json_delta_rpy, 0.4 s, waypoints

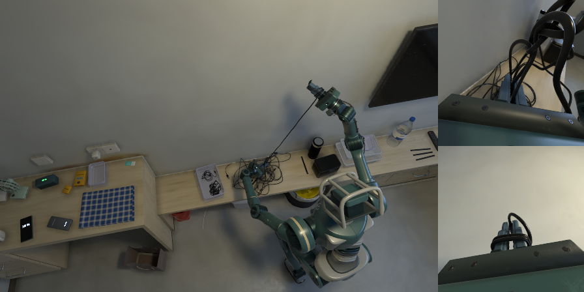R 541 -59 948, 81 48 33, -21 -30 93, 9. L 615 72 124, 21 -89 -40, -97 -23 0, 5. Base. Camera -151 631 1998, 48 -15 -86, -40 -91 -7

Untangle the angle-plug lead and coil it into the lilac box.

{"right": {"position": {"x": 0.0, "y": 0.0, "z": 2.0}, "rotation": {"roll": -0.5, "pitch": 0.1, "yaw": 0.0}, "grip": 0.00}, "left": {"position": {"x": 0.8, "y": 1.8, "z": 0.0}, "rotation": {"roll": 0.2, "pitch": 0.3, "yaw": 0.2}, "grip": 0.00}, "base": {"forward": 0.0, "left": 0.1, "turn_left": 0.0}}
